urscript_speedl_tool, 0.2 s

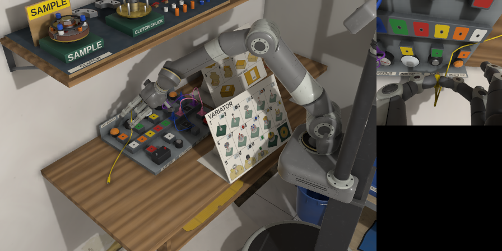R -205 1107 1489, -49 83 28, -59 -7 -81, 3, tips 0 -18 160, 30 94 176, 0 9 160, -30 95 176. Base. Camera 2116, -1 63 78, 100 1 0

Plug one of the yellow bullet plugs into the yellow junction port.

speedl(in_tool([0.003, -0.245, 0.099, -0.12, -0.09, 0.02]), a=5)
rq_move(255)
set_thumb([0.000, -0.005, -0.003])
set_index([0.000, 0.000, 0.000])
set_middle([0.000, 0.005, 0.005])
set_ring([0.000, -0.005, -0.001])
set_base([0.000, 0.000, 0.00])
